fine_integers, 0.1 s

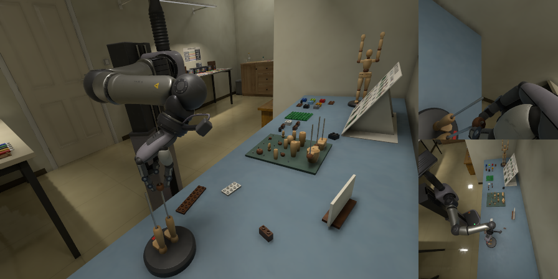R 237 -617 905, 1 -7 -100, -86 -50 3, 6, tips 13 26 105, 13 50 106, 5 37 56, -9 35 50. Base. Camera 432 -922 1143, -22 89 -40, 98 19 -12
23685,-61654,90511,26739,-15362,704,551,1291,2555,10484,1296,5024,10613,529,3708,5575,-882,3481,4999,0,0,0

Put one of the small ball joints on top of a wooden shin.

23657,-61570,87881,26168,-15006,2255,0,1353,3322,10290,1409,4286,10368,521,3705,5639,-880,3433,5025,5,4,2
